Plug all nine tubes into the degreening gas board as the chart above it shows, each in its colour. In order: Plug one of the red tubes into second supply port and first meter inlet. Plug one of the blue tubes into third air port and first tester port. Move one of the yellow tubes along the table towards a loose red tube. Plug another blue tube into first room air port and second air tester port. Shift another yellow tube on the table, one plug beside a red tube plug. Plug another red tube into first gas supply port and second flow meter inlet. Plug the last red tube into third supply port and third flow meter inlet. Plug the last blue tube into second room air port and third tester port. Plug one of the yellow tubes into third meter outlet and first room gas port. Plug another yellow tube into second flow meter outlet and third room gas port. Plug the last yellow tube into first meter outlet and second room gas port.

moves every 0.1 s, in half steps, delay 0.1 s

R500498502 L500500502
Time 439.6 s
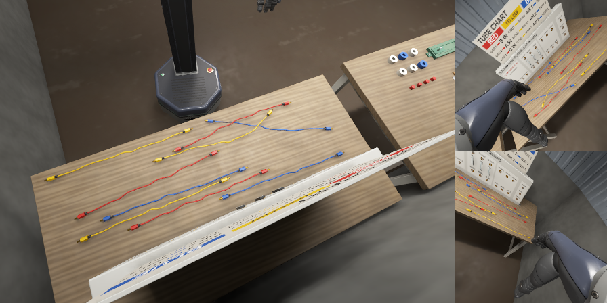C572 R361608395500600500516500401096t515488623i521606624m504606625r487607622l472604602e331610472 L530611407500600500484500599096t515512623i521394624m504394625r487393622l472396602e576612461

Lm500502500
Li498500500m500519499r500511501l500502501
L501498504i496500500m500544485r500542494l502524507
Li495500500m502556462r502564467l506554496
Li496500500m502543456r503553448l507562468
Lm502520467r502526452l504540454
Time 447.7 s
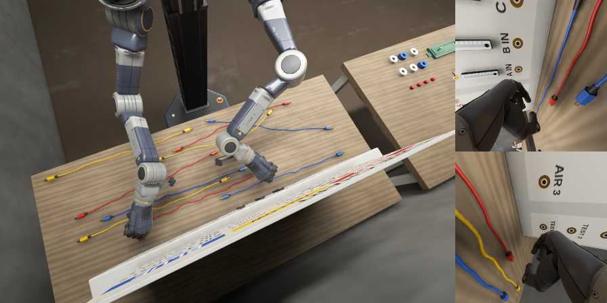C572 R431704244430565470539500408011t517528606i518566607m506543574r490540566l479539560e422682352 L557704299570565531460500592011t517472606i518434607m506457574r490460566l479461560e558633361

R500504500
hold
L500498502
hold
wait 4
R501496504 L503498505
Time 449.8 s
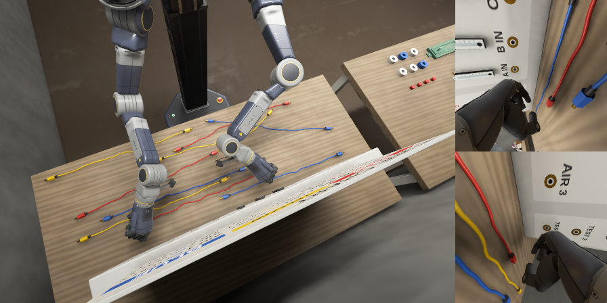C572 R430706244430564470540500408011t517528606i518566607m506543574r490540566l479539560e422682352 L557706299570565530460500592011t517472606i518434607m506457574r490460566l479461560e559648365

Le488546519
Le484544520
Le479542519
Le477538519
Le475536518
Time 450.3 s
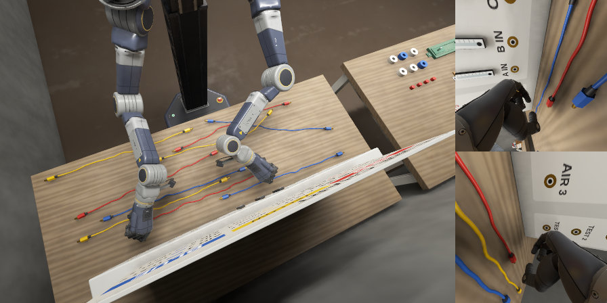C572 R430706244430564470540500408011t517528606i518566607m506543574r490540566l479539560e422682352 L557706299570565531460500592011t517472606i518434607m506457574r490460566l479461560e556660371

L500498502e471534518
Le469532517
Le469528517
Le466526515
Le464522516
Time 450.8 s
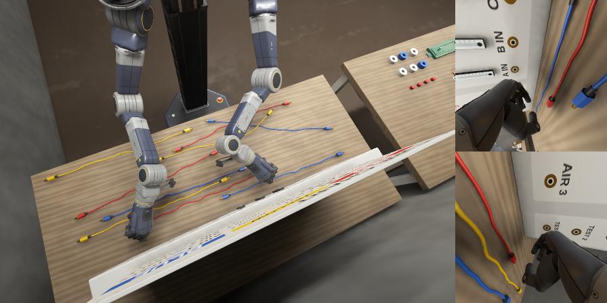C572 R430706244430564470540500408011t517528606i518566607m506543574r490540566l479539560e422682352 L557706299570565531460500592011t517472606i518434607m506457574r490460566l479461560e548670377

Le462520514
Le462516514
Le464514512
hold
hold
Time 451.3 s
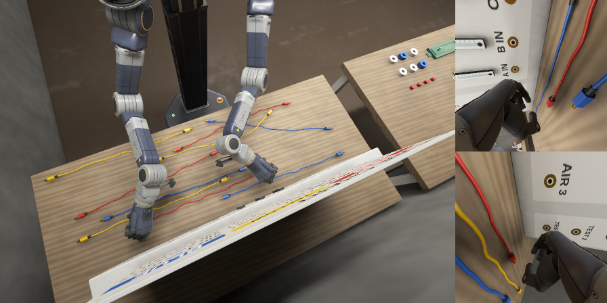C572 R430706244430564470540500408011t517528606i518566607m506543574r490540566l479539560e422682352 L557706299570565530460500592011t517472606i518434607m506457574r490460566l479461560e538675381

hold
hold
R495526503505502503500 L496528501507500503500
R489554504509502506500 L491554498513502503500
R491556504509500504500 L493554497509502504500
R496542503505500503500t500504500i500496500 L498540498t500496500i500504500
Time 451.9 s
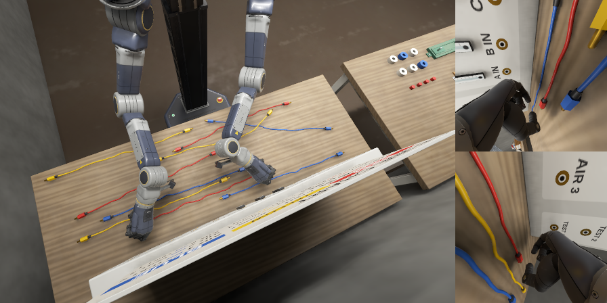C572 R429712244428564473539504408011t517528606i518566607m506543574r490540566l479539560e423682352 L556712298570564533461495592011t517472606i518434607m506457574r490460566l479461560e537674380

R500522502 L500522502500500502500
R501506504i500495500 L501508504i500505500
R501502504t500503500i500495500 L501506506t500497500i500505500
hold
R500504502i500495500 L501506504502500500500t500501501i501505500
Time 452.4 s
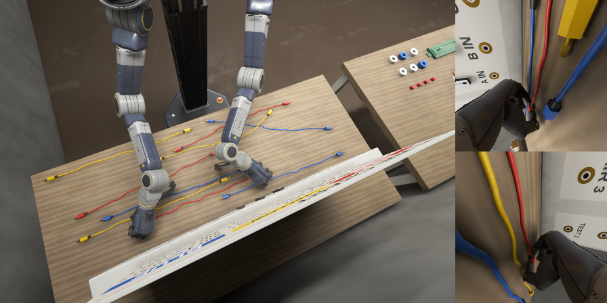C572 R428718244427564474539507408005t517532606i518562608m506543574r490540566l479539560e423682352 L556717298569564534461494592006t517468606i518437608m506457574r490460566l479461560e535674379

Rt501501499i501497499l500500499 Lt500504500i501506499
Rt501509495i502490494m500500497r500500498l501501498 Li501506499
R499504504t503517490i504483489r500500497l501500497 Lt501499499i501503498
Rt503519489i504482488m500500497l501501497 Lt501491497i502509495m500500498r500500498l500500498
Rt502520488i504480488m500500497r500500497 Lt500497500i500501499m500499500r500499500l501500500
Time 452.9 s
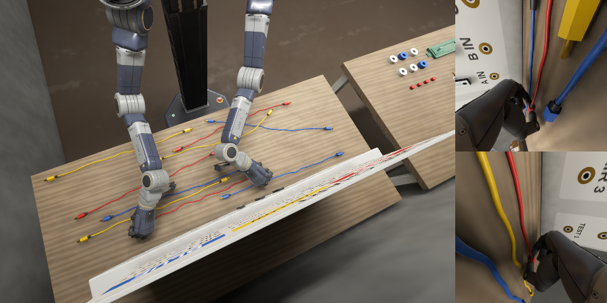C572 R428718244427564474539506408003t517533606i518560607m506543572r490540565l479539558e423682352 L556717297569564533461494592007t517470606i518440609m506457574r490460566l479461560e535673378

Rt502520488m500500497r500500497l501500497 Lt500498501
R501494506500498500500t503525484i505476484m500500497l500500498 L500496508502502502500t501492496i502510495m500500499r500500499l501500500
R508468511500494500500t503526483i505476483m500500497r500500497l500500498 L498470509502508502500t502482490i504519489m500500497r500500497l500500497
R521442520500488500500t503526482i505476482m500500497r500500497l500500498 L501446514500514500500t504474482i506526481
R542434542500478498500t502523485i504479485m500500497l500501498 L508436527500522500500m500500497r500500497
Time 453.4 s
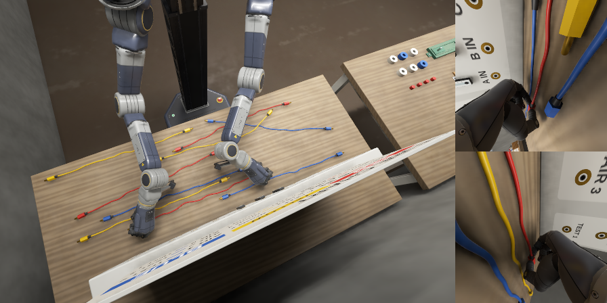C572 R429715244428564472541507409002t518534607i519559608m506543568r490540561l479540555e423683353 L555715298569564532463493593003t518467606i518440608m506457572r490460565l479461558e536675380

R558438561500470498500t502519488i504482488m500500497r500501497l500501498e490518541 L513438540500528500500t503473481i506526480m500500497r500500497l501499498
R563440566500468500500t501516490i503484490m500500497r500501497l500501498e492516539 L516442546498532500500m500500497l501499498e522542565
R565444564500468500500t502519488i504482488m500501498l500501498e497514533 L516444546498532500500m500500497r500500497l501499498
R565446564500470498500t502521485i504480486r500501499 L515444544498532500500m500500497r500500497l500500498
R565446564500470498500t502524483i505478484m500502499r499502500l500501499 L515444542498532500500
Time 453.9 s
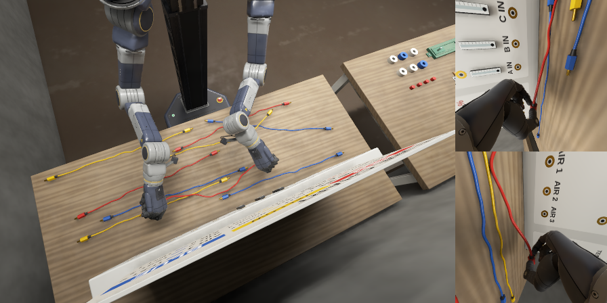C572 R444699258439564454564506423002t518534607i518559608m506544563r490541556l478541551e421687364 L559699307575565512489494599001t519465607i518441609m506456568r490460560l479460555e543686396

R565446564500468500500t503526480i506476481 L515444544500530500500i506525480m500500497r500499497l500500498
R565444564500468500500t503527480i505475480 L516444546500530500500t501479485i505522484m500500497l500499498
R565446566500468498500i506475480r500501499 L517444543498532500500t501483488i504519487r500499497
R569450563502468498500 L518450539498532500500t500487491i503515490m500499497r499499498l500499498
R576458560502466498500e494492481 L520460535500532500500t500488492i503514491m500499499
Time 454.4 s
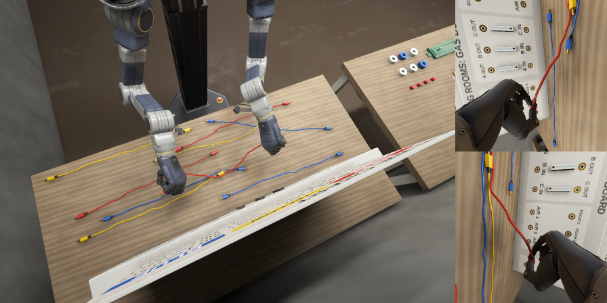C572 R463684275456564437584504446002t518535607i519559608m506545562r490542556l478542550e422690369 L563683317575566487520496598001t519465607i518441609m506456563r491459557l479459552e546691410

R584472552500466498500 L522472526500534500500r499498499l500499499
R591488542500466500500 L526486515498534500500t501490495i501509496
R597502535500466500500t503524482i506477483 L529500504498532500500t501487494i502511495r500499500
R587510523500472498500t502521485i505480486m500500499r500501499l500501499 L526512497500528500500t499500503i499500503m500501512r500503511l501503509
R547508510t501516489i503484490m500501498r500501498 L514508497500516500500t499498502
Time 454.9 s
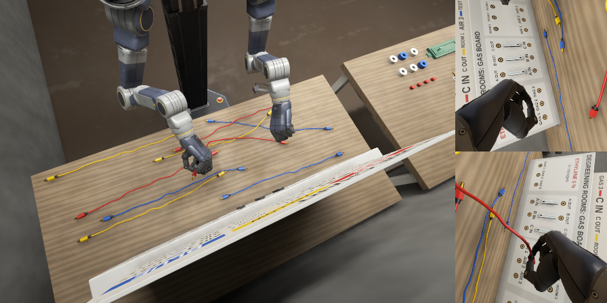C572 R488678288479565427597504475002t518535607i518559608m506545562r490543556l478542550e423688364 L569677322567565464550497587000t518460604i520449605m506455562r490457555l478458550e547693417

Rt500513491i503487492m500500499r500501499 Lt500500501i500500501
Rl500500501 Lt502488493i503511493m500499501r500499501l500500501
Rt500513492m500499501r500500501l501499501 L496500503t503484489i504516489m500500497r500500497l501500497
Lt501489493i502511493
Rm500500501 Lt501494496i502506497m500500497r500500497l501499497
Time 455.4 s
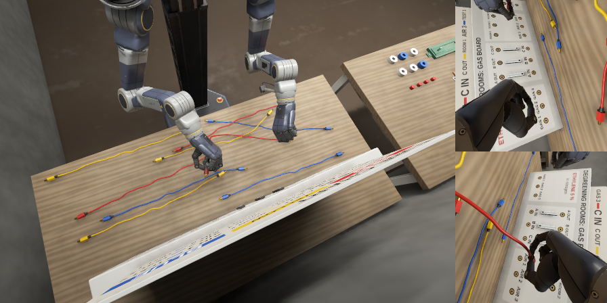C572 R494679289484565426598503481002t517535606i523559608m506545561r490544555l478543550e424688363 L571678321564565459556497583000t518459606i519449607m506456572r490460564l479461558e547693418

Lt500499499i500501500m500500497r500500497l501499498
Rt504512494i498487492 L500498502t500500499i499500500m500500497l500500498
Lm500500497r500499497l500499498
Lr500499499
Lm500499500r500498499l500499500
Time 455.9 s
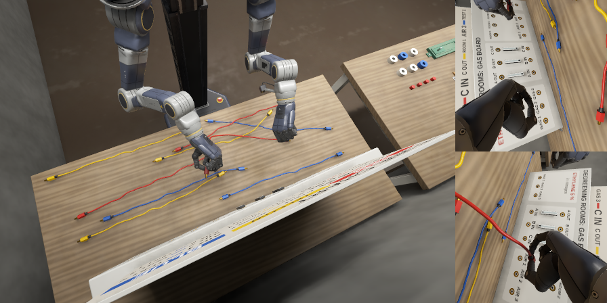C572 R494679289484565426598503481002t516535606i523558608m506545562r490543555l478542550e424688363 L571679321564565459556497583000t517460606i520448608m507456567r490460560l479460554e547693418

Lm500500501r500499501
L504514507500492500500t500501500i500498500m500500502l500500502
L512534516498482500500t500506500i499492500m500501503r500500502l500500503
L517548521498476500500t500512500i498486500m500500505l500500503
Rt504512493i498486491 L519556525498472498500t500512501i498487500m500500506r500500502l500500503
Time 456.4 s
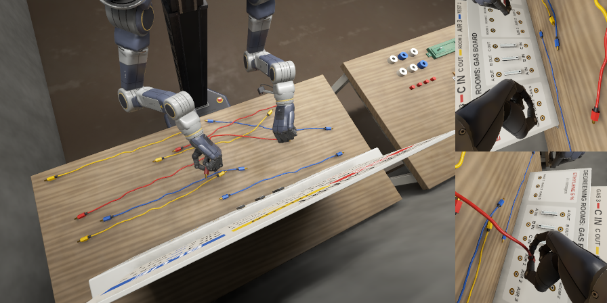C572 R494679289484565426598503481002t517535606i523558608m506545562r490543555l478542550e424688363 L572682323566565464550497586000t517462606i519446608m507456568r490459560l479460555e545694421

L521560524498468498500t500508501r500500502
L522560526496468499500
L519558525496470499500r500500502l500501501
Ri500487492 L519554523498472500500t500499500i500501500r500500502
L516542517498478500500
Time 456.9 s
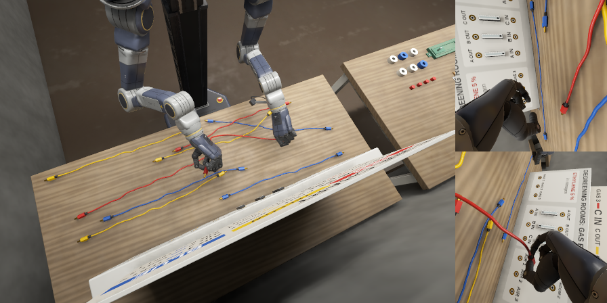C572 R494679289484565426598503481002t519534606i521558608m506545562r490543555l478542550e424688363 L579699330574564482523500597013t517473607i517433608m507456574r490459563l478460558e538695433

L511530514500484500500r500501501l501500501
Rt503513493i497487491 L504518509500490498500r500501501l501500501
L501506504
hold
Ri502489494 Lr500500501
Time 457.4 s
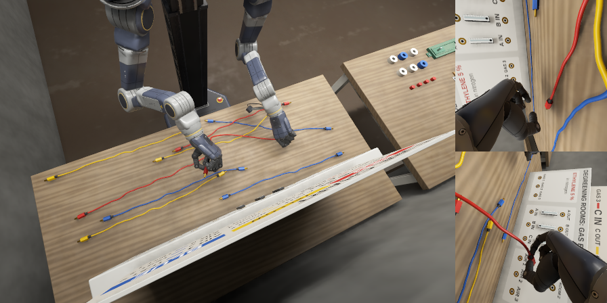C572 R494679289484565426598503481003t520534607i519558608m506545562r490543555l478542550e424688363 L581706333576564492510500599012t517472607i517434608m507456574r490460565l479461559e536695436

hold
hold
hold
hold
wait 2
L500528500506502501500
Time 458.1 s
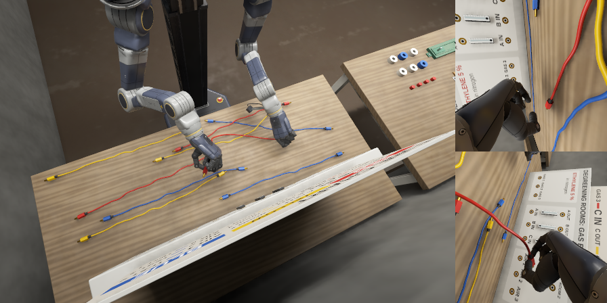C572 R494679289484565426598503481003t522534607i518558608m506545562r490543555l478542550e424688363 L581706333576564492510500599012t517472607i517434608m507456574r490460566l479461560e537695436

L500554500513502501500
Rt499514492 L500552502510502500500
L500538502t500496500i500504500
L500522502502500500500t500495500i500505500
L500508502
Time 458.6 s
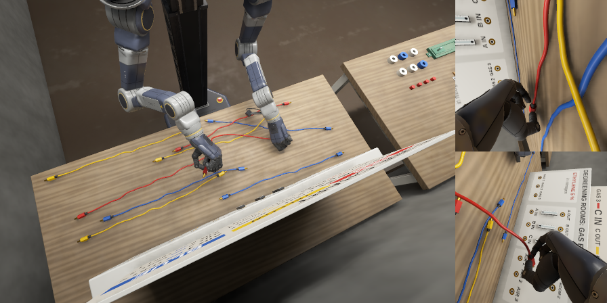C572 R494679289484565426598503481003t521534607i518558608m506545562r490543555l478542550e424688363 L582717333576564495512493599009t517470607i518436608m507456574r490460566l479461560e536695436

L498502502i501505500
L498504502i500505500
Lt500503500
Lt501495496i501506496m500500499r500500499l500500499
Lt502486492i503513492m500500497r500500497l500500497
Lt503479488i504517488
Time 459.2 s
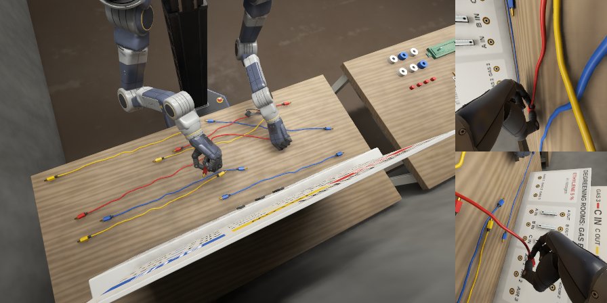C572 R494679289484565426598503481003t521534607i518558608m506545562r490543555l478542550e424688363 L581718332577564495512493599005t517469606i518441608m507457574r490460566l479460560e536695436

Lm500500497r500500497
Lt503480489i503519489m500500497r500500497l501499498
R500498502 Lt502480488m500500497l501499498
R503488504t498514492i502488493 L498492502500502500500t503475483i505523484m500500497r500500497l501499498
R508464507500496500500 L498464502500506500500t503474481i506523482m500500497r500500497l500500498
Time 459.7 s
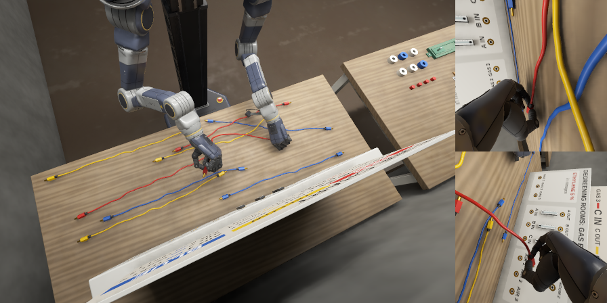C572 R494679289484565426598503481003t521534607i518558608m506545562r490543555l478542550e424688363 L581718333576564495512493599002t518466606i518442607m507456569r490460562l479460556e536695436

R517448513500492500500 L498438502500514500500t503475483i505523484m500500497l500500498
R531454522500486500500 L496430503498526502500t502479486i504519487m500500497r500499497l500500498
R541464528500480498500 L499430504498534502500t501483490i503516491m500500497l500500498
R545472531500478498500 L501430506498536502500m500500497r499499497l500499498
R547476529500480498500 L500434502496538501500t501481488i503518488m500499498r499499498
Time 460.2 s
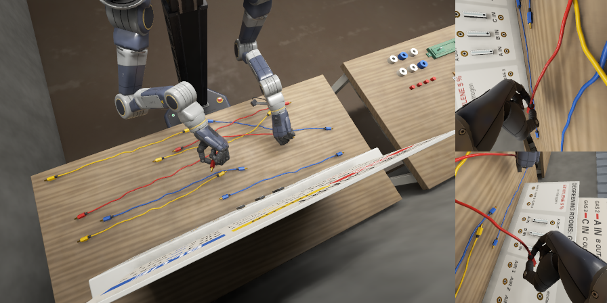C572 R501669293492565424600502491003t519534607i518558608m506545562r490543555l478542550e425682352 L581703332573565481530494595002t518466607i519442608m507456565r491459558l479459552e536695435

R549484527500480498500 L500444498496538501500t502478485i504520485l500499499
R554498521500478500500 L500454492498538502500t503476483i504523483r500498499
R558516514500478500500 L503466483498538502500t504474481i505525480m500499500
R565534507500480498500 L507482474498538500500t504472479i506526479
R572550501500480498500i503487492 L507498464498536500500
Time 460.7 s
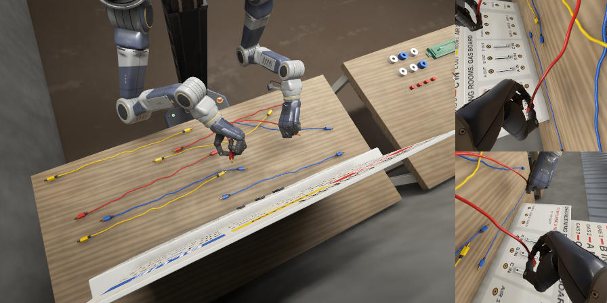C572 R516667299508565424599502512003t519534607i518558608m506545562r490543555l478542550e429679346 L581689330561565455562497579002t518466607i519442608m507455563r490457556l478458551e540695428

R575564496500478498500t500516490i503485490 L507508458496536503500
R574572491500480498500t501519488i504483488 L509514453496534503500t503475482i505524482
R572574483500482498500t502522486i505480486e518494488 L512518448498532502500i506524481
R568572471500484498500t502524484i505478484e520484479 L514526442498530500500t503478485i505521485m500500499l500499499
R561568459500486498500t503526481i506476481 L519530435498524500500t502482488i504517488m500499498r499499498
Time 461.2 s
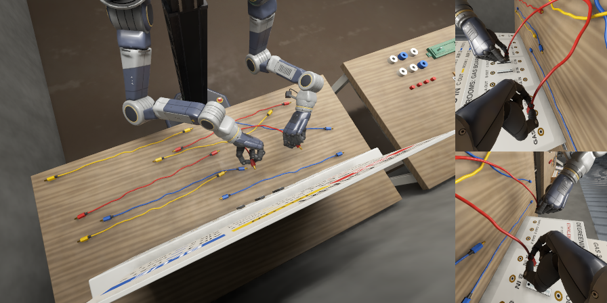C572 R537685296522565427595501530003t518534606i518558608m506545562r490543555l478542550e435679345 L583691316541565436584499554003t518466607i519442609m507455563r490457555l478458551e551693417

R552562446500488498500t503527480i506475480 L522534428498518500500t501485491i503515491r500499499
R541552442500492498500 L520534432498512500500t502482489i504517489m499500500
R529536451500496498500 L516528448500508500500t502479486i504520486m500501501r500500501
R515520466 L509518467500504500500t503477484i505522484l500501501
R503506485498498498500 L503506487t503474482i506524482
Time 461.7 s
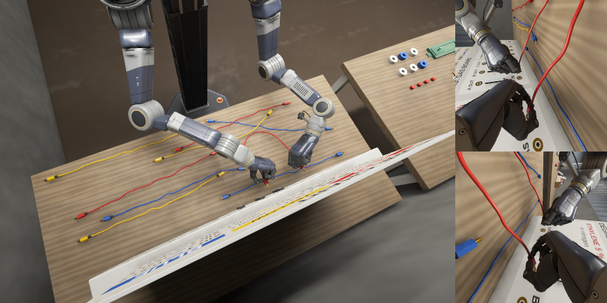C572 R551701283529565430592500538002t519534607i518558608m506545562r490543555l478542550e443672338 L588701298530565430592500540003t518466607i518442609m506454562r490456555l478457550e561686405

Rt501523484i505479484 Lt503477485i505521484
Rt501519488i504482488m500501498r499501498l500501499 Lt502481488i504518487m500499499r500499499l500499499
Rt500514491i503486491 Lt501486491i503514491
Rt500513492i503487492m500500499r500500499 Lt501486492r500500499l501500500
Rm500499501r500500501l500499501 Lm500501501r500501500
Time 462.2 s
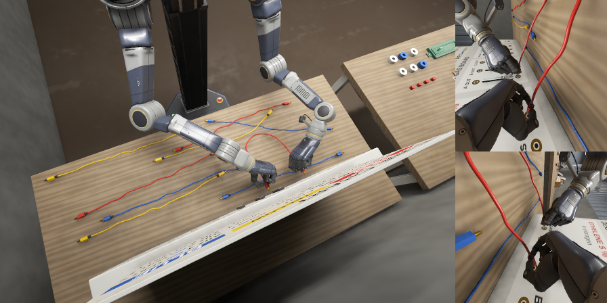C572 R552701280530564429592500539003t519534607i518558608m506546561r490544554l478543549e444672337 L588701296530564430592500539003t518466607i518442609m507454561r490456555l477457550e562685403

hold
hold
hold
hold
R498500500
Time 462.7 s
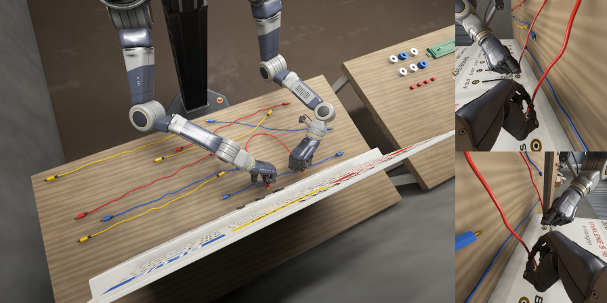C572 R552702280530564429592500539003t518534606i518558608m506545562r490544555l477542550e443672337 L589702296530565430592500539003t518466607i519442608m507455562r490457555l478458550e562685403

hold
hold
R503502493 L500498492
R505504487 L503496483
R505502487 L503496485
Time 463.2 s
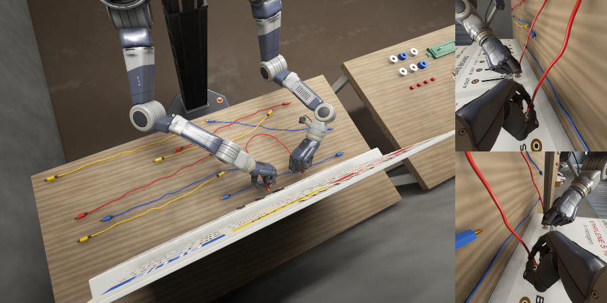C572 R552702279530564429592500539003t518534606i518558608m506545562r490544555l477542550e444671337 L589702294530565430592500539003t518466607i519442608m507455562r490457555l478458550e562685403

R504498491 L502498491
R501496496500500500500 L499498496
R499498496 L500498498
R499496496 L500496498
R499490496t500515492i503486491m500500501r500499500 L501496496
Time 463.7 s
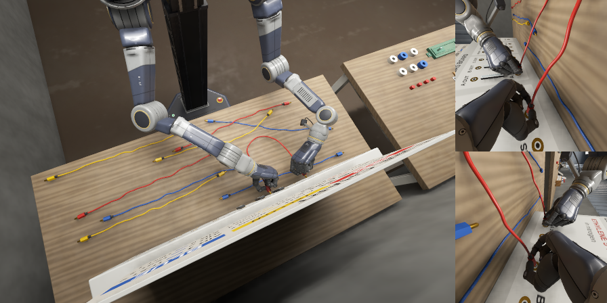C572 R554702277530564430592500539003t518534606i518558608m506545562r490544555l477542550e446669335 L590701292530565430592500539003t518466607i519442608m507455562r490457555l478458550e563683401

R499488494t500518490i503483489 L501496496
R499488494t501520487i504481487 L502494498t502483490i503516489r500500501
R498492492t502523485i505479485 L504494497t502480488i503518487
R498494492t502525483i504477482 L503496495t502478486i504520485
R499494488t502527481i505475480 L505498493t503476484i505522483
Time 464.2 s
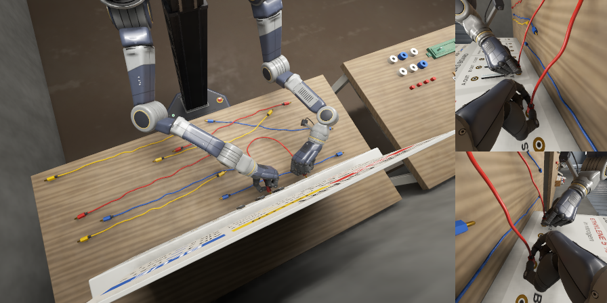C572 R554701277530565430592500539003t518534606i519558608m506545562r490543556l477542550e446669335 L590701292529565430592500539003t518466607i519442608m507455562r490457556l478458551e564683400

R499494486 L505498493t503473482i505524481
R499494486t503527480 L506496491498500498500t503472480i506525479
R499496488
R499496486 L505496495
L507498492
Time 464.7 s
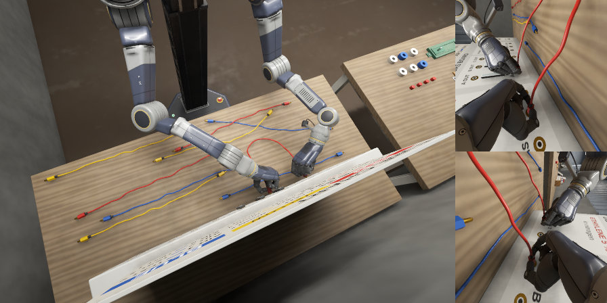C572 R554701275530565430592500540002t517535606i519559608m506545562r490543556l477542550e447668334 L590701291529564429592501539003t519466607i518442608m507455562r490457556l478458551e564682399

hold
hold
R498496490t503521487i504479486 L505498495t501478486i504521486
R499498494t501508496i501492496 L502498498t500492496i501508496
R498498498t500499500i500501500 L500498500t500501500i500499500
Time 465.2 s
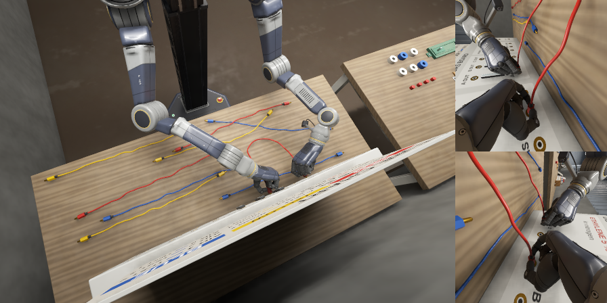C572 R554701275530564430592500540002t517535606i519559608m506545562r490543556l477542550e447668334 L590701291529564429592500538003t520466607i519442608m507455562r490457556l478458551e564682399

R496498501t500498500i500502500 L498500500t500502500i500498500
R496498503t500496500i500504500 L498498502t500504500i500496500
R495498507t500502500i500498499m500498512r500497510l501497509 L495498507t498498499i500502499m500501512r500503510l501503509
R492500522t500505499i500494498m500498510r500497509l502497508 L490500521t498494498i500505498m500501510r500503509l501503508
R489504533t501509497i501492497m500499505r500499505l501499504 L488502531t499491497i501508497m500501505r500501504l501501504
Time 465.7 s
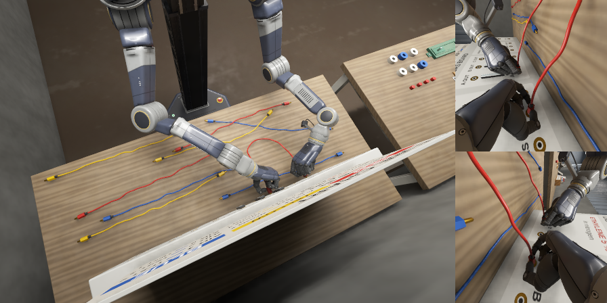C572 R553701276530564429592500539004t518533606i519560608m506543568r490541560l478540554e446669334 L590701291530564429592500539005t519468607i518441608m507456568r490459560l479460555e564682400

R491502524t501507497m500500497r500501497l501501498 L490502522m500500497r500500497l500500498
R498500509t500503498i500497498m500500497r500500497 L498500509t501496498i501504498m500500497r500500497
Rm500500497r500500497l501501498 L500498500t500498499i500501500m500500497r500500497l500500498
R502498498t500501500m500500497r500501498l500501498 L502498498m500500497r500499498l500499498
R501496494i500499500r500501498 L503496495
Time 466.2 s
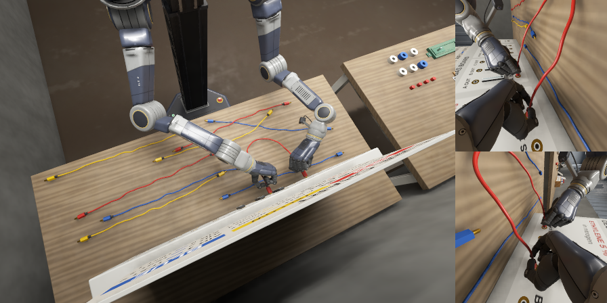C572 R552701279530564429592500539000t518537605i519556606m506543568r490541560l479540554e444671337 L589702295530564429592500539000t518464605i519444607m507456567r490459560l479461555e562685403

R502494489500500500500t500502500i500498500m500501498r500501498 L505494493t500498499i500502499m500499498r500499498
R502492481t500503499m500501498r500501498l500500499 L507494486t500497499i501503499l500499499
R503492475t500504499i501496499l500501498 L510496481t500496499i501504498m500499499r499499498l500499498
R502492469t500505498i501495498m500501498r500501498 L516494478t500495499i501505498m500499498
R503492458 L520494471r500499498
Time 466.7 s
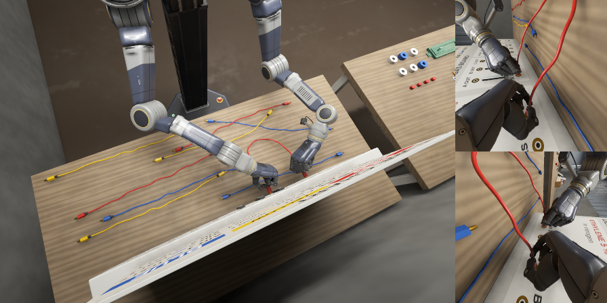C572 R553701278530565430592500540000t519537605i519556606m506544564r490542557l478541552e446669335 L589701293529564429592501538000t519463604i519444606m507455565r490458557l478459552e563683401

R504490452t499506498i501494498 L522494467t499494498i500506498r500499499
R503490446 L525494464r500499499
R503490446i500494499
L522490471498496498500
hold
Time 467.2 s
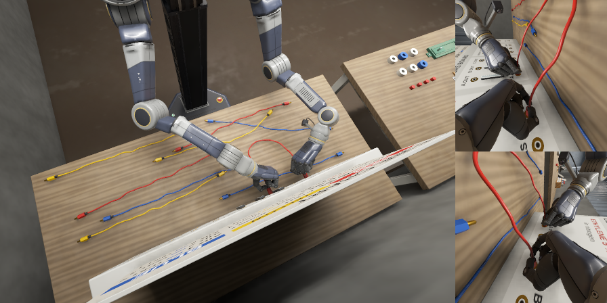C572 R554701277531566431591501541000t521538603i520557605m506545563r490543556l478542551e448667334 L590701292528565429593500537000t520463604i519443605m507455563r490457556l478459551e565681399

hold
R500494480e493496495 L510496488
R498500502 L498500502
R497502507t498502500i500498500m500499502r500500502l501499501 L496502503t498498500i500502500m500501502r500501502l500500501
R496498509t498495503i499505501m500500504r500497504l501498505 L495498507t498504503i499495501m500501506r500504504l501501504
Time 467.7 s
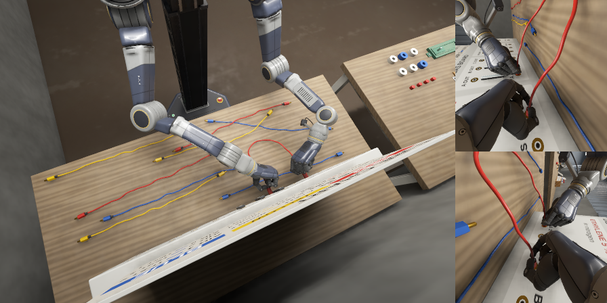C572 R553702277530564429592500539000t519538604i519556606m506545563r490543556l478542551e446669334 L590702292529564429592500539000t519463604i519445606m507455563r490457556l478459551e563683400

R489474527500508500500t499490503i499510501m500498508r500497507l500499505 L489474525500492500500t498509504i498490502m500502508r500502508l500501505
R479452545500518500500t499489503i499510501m500499509r500498507l500499504 L481452545500482500500t499510503i499490501r500501507l500501504
R469446547500528500500t499493501 L489446553500474500500i499494501m499500506r500500505
R465454536500534500500t499498499r500501503l500500502 L506456550500470500500t500502499l500500502
R468474515500536500500l500500502 L526476535500468500500r500500502
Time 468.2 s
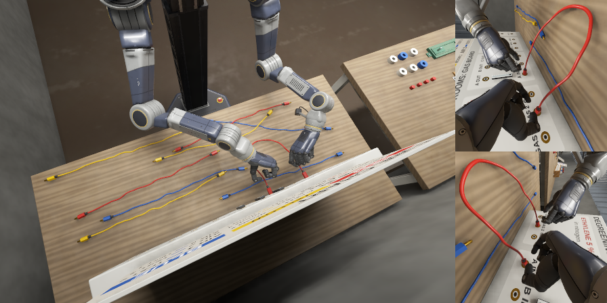C572 R548693286519564426597500525012t517527608i518566607m506543573r490540565l478540557e443674339 L588693302540564434585501552012t517473608i517434608m506457572r490460565l478460557e559688407

R471492496500538502500 L539492520500466500500m500500501r500500501
R471500490500536502500 L546500513500466500500l501500501
R471500490500536500500i500499500l500499501 L546500513500468500500
R472500492500536500500 L544500515500468500500
R472500492498536500500 L545500517500466500500l500501501
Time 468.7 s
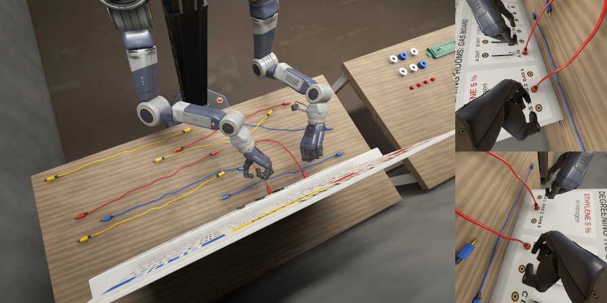C572 R539691284492565424599500490012t517528606i518566607m506543574r490541566l478539559e446679346 L600691308558564450565501576012t517472607i517434608m506457574r490460566l479460558e555690411

R470502492498536500500l501500501 L545502517500466500500
R472504492500536500500 L544504515500468498500
R471506490500536500500 L544504513502468498500
R471504490498536500500 L544504513500466500500
R471504490498536500500 L546504515500466500500
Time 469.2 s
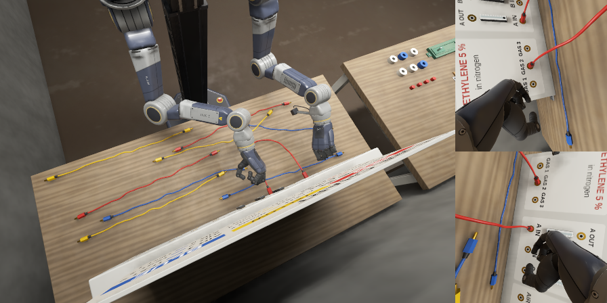C572 R530692282467565431590500457011t517528606i518566607m506543574r490541566l479539560e451680348 L614692313571564471537500593012t517472607i517434608m506457574r490460566l478461559e554690410

R472504492500534500500 L544504515500468500500
R472504492500534500500 L544502515500468500500
R469502490500536500500 L546502515500466498500
R469502490500536502500 L544502515500466498500
R471504490500536502500 L544502515500468500500
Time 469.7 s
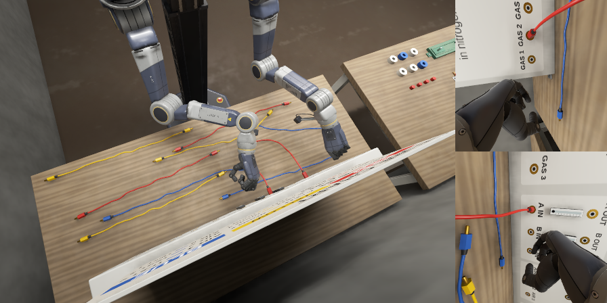C572 R522694279446565446570500429011t517528606i518566607m506543574r490541566l479539560e458678347 L627694317576564495506501600012t517472607i517434608m506457574r490460566l478461559e554689407

R471506488500536500500 L546506513500468500500
R473512487500534500500 L545512511502468500500
R477528480500532500500 L542528503502468500500
R482544473500530500500 L535542493500472498500
R488546474500524500500 L526546488500478498500
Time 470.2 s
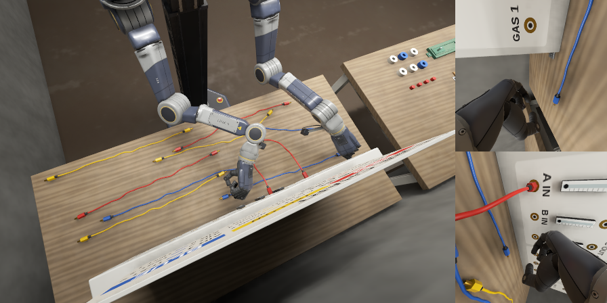C572 R514699275431564467543500410011t517528606i518566607m506543574r490541566l479539560e465674345 L640699320574565519475500597012t517472607i517434608m506457574r490460566l478461559e556685399

R494538481500516500500 L516538490500486500500
R496520491 L507520494498494500500
hold
R498498502
hold
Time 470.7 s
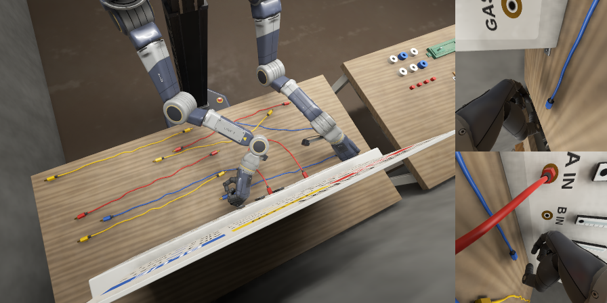C572 R513706272428564475534501406011t517528606i518566607m506543574r490541566l479539560e471670344 L644706318572565525467500594012t517472607i517434608m506457574r490460566l478461559e558682395

hold
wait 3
L496496503
hold
hold
hold
